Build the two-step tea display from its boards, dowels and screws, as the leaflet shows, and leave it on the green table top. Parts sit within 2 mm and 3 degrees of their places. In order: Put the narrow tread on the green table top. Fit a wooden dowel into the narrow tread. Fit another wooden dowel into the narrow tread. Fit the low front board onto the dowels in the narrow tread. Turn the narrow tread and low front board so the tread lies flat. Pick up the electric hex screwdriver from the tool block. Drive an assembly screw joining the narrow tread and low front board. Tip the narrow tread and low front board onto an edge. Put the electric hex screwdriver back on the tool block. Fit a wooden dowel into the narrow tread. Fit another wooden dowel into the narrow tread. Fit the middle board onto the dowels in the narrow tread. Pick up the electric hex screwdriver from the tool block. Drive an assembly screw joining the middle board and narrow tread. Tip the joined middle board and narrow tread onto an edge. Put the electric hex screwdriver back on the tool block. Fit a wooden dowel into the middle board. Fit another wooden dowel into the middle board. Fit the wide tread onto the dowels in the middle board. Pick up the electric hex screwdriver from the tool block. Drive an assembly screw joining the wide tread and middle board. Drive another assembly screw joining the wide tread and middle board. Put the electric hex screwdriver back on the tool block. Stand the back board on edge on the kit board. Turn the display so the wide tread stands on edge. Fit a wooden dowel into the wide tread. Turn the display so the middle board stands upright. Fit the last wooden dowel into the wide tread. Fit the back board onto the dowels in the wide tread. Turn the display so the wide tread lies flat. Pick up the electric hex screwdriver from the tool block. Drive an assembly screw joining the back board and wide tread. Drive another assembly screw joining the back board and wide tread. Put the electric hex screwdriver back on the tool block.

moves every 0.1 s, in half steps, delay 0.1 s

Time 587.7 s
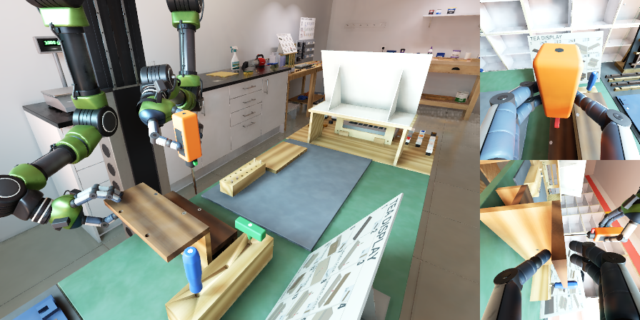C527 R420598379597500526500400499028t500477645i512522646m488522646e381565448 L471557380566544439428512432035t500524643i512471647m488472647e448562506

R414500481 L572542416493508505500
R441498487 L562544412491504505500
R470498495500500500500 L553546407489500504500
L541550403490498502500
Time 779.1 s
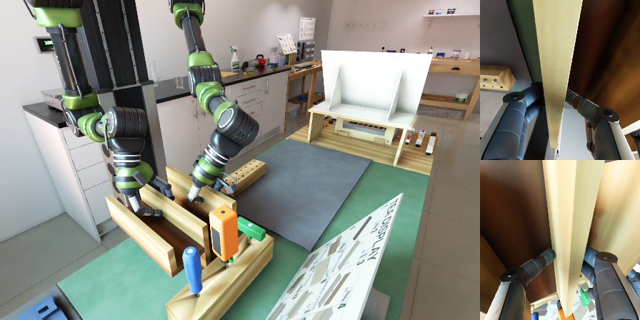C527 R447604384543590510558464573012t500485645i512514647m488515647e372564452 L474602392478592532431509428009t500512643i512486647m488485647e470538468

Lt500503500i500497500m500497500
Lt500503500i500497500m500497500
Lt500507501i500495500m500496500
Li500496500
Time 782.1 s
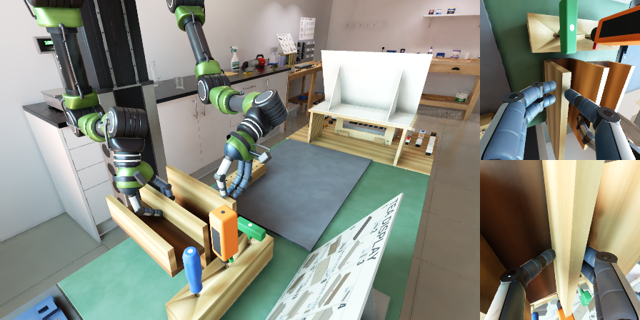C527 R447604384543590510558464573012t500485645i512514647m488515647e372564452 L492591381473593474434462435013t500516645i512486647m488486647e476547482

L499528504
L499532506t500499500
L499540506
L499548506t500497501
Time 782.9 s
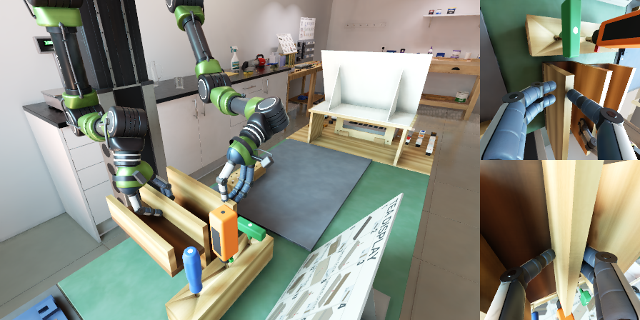C527 R447604384544590509558464574013t500485645i512514647m488515647e372564451 L493593381472591470434459437017t500520645i512486647m488486647e477547482

hold
L501504496t500494500m500498500
hold
R500500500
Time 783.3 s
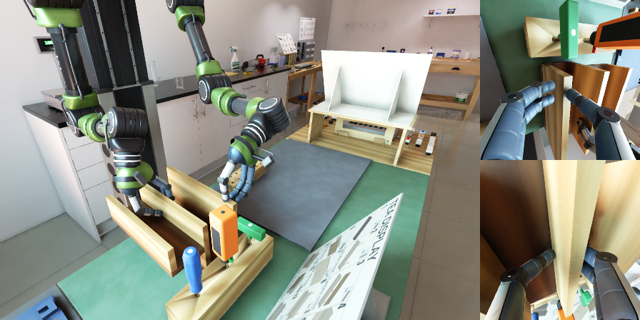C527 R447605384543590510558464573012t500485645i512514647m488515647e372564451 L493593380471591469435458437016t500517646i512484647m488484647e477547483

L498506502t500497499i500499500m500499500
L493496503509500497500
L485480506513498494500t500495499i500502500m500502500
L466470523t500495499
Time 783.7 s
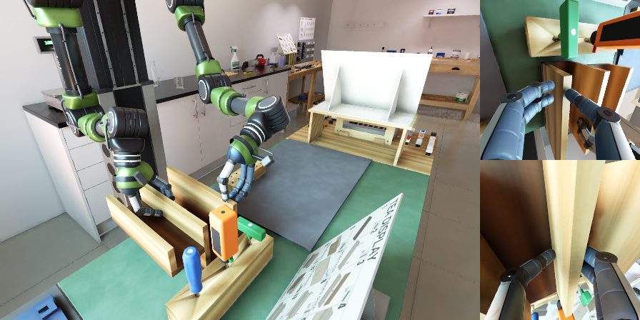C527 R447605384543590510558464573012t500485645i512514647m488515647e372564451 L493592381472592472434461436015t500515646i512483647m488484647e476547482

L447468544507500497500t500497499
L429478566t500502500
L417488576
L411496581
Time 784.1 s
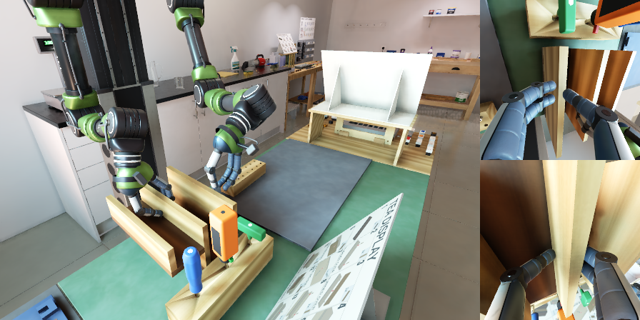C527 R447605384543590510558464573012t500485645i512514647m488515647e372564451 L483588389474593475434464434011t500514645i512485647m488485647e471552488

L409500581
L411502581t500501500
L411502581
L411500581
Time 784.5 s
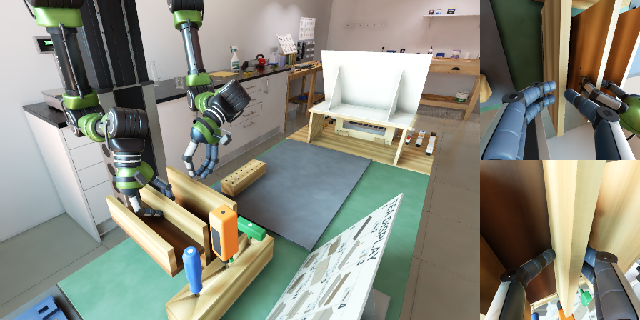C527 R447605384543590510558464573012t500485645i512514647m488515647e372564451 L467588403474593475434464434013t500515646i512485647m488486647e461560504

L411502581
L429512566
L455526544
L479532521
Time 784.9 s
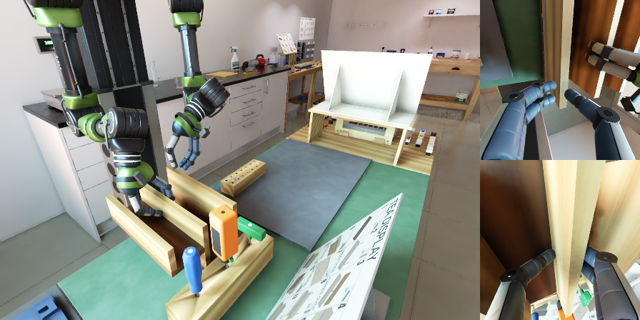C527 R447605384543590510558464573012t500485645i512514647m488515647e372564451 L453589417474593475434464434013t500516646i512485647m488486647e452564520

L493530509
L499528506
L499534504
L499540504
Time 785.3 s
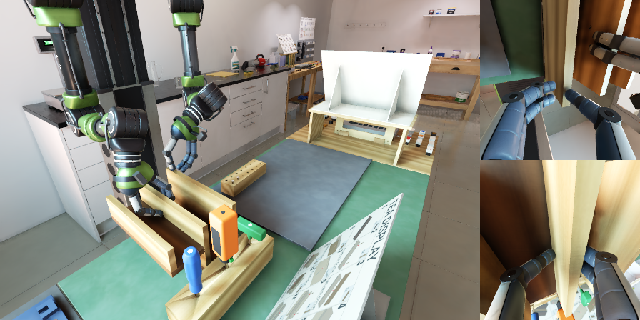C527 R447605384543590509558464574012t500485645i512514647m488515647e373564451 L451592418473593474434462435014t500517645i512485647m488486647e451565524

L502546502t500498501
L502554502
L502558500
R501502496 L501500496502500500500t500498501i500498500m500498500
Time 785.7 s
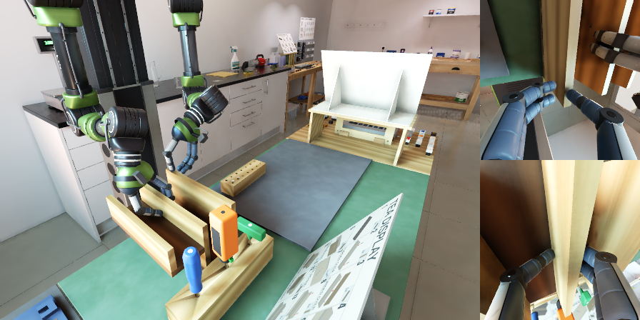C527 R447604384544590509558465574013t500484645i512514647m488514647e373564451 L451593419471592472434460436016t500519645i512485647m488486647e451565525

L501496494502500498500
Lt500496501
hold
Rm500493497
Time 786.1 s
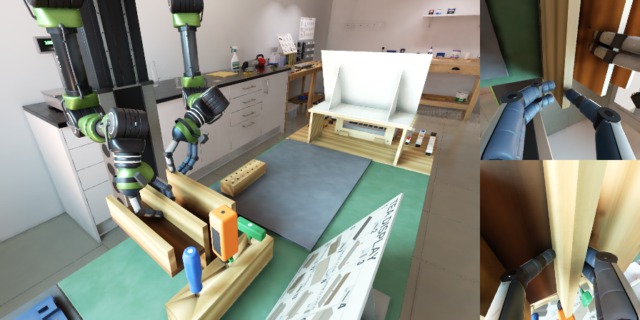C527 R447605384543590510558464573012t500485645i512514647m488515647e373565451 L452593418471592472434460436016t500517646i512484647m488484647e451565525

L499496504
L500480502503498496500
L507462495505498495500t500497499i500502500m500502500
L531460468t500498499
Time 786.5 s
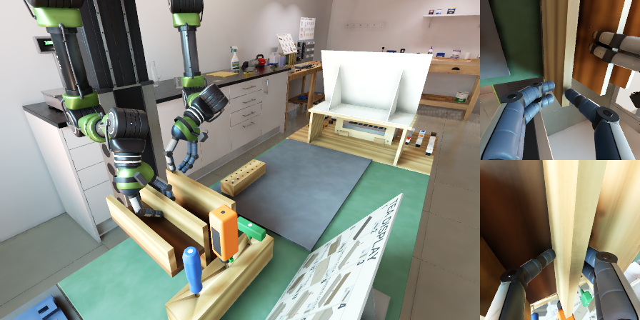C527 R447605384543590510558464573012t500485645i512514647m488515647e373564451 L452590418473593473434462435015t500516646i512484647m488484647e451565524

L561476445t500500499
L582490426
L591498421
L593500419
